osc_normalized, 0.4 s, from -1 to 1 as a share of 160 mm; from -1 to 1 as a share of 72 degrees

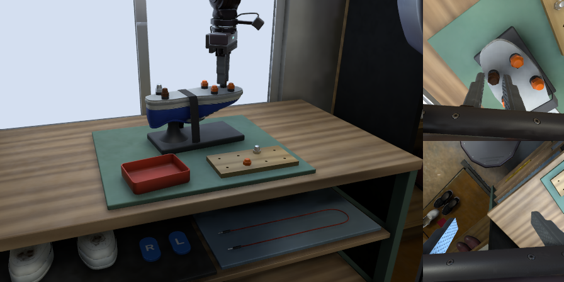R 307 5 380, 0 0 -100, 0 100 0, 110. L 466 479 168, -1 0 -100, -100 2 1, 26. Base. Camera -504 235 406, 89 25 -39, 28 -96 1

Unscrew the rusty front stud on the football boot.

[0.001, -0.003, 0.000, 0.000, 0.000, 0.000, -1.00, 0.004, -0.005, 0.003, 0.000, 0.000, -0.040, 1.00, 0.000, 0.000, 0.000]
